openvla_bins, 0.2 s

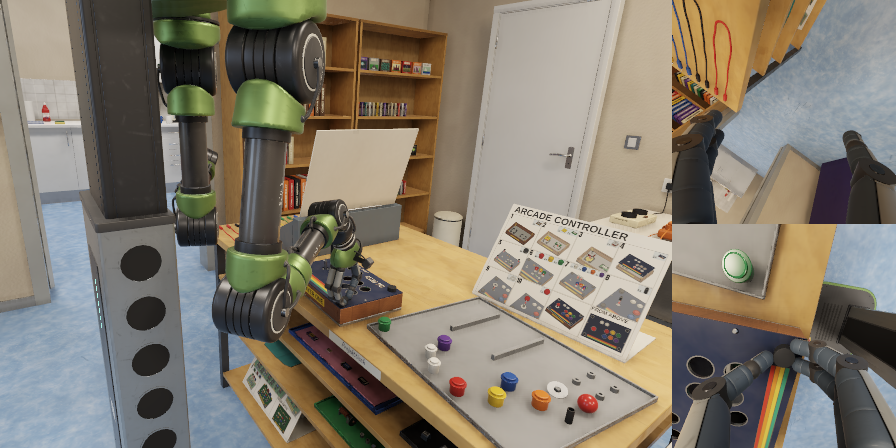R 20 184 1080, -4 96 28, -66 18 -73, 18, tips 0 -20 144, 12 15 146, -12 16 146. L -501 -24 1463, -20 64 74, -51 58 -63, 126, tips 0 75 145, 12 -74 147, -12 -74 147. Base. Camera 1366, 4 -96 -29

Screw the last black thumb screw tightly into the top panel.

128 129 128 125 175 142 0 128 141 122 128 118 124 128 118 124 128 128 128 128 128 128 255 128 128 128 128 128 128 128 128 128 128 128 128
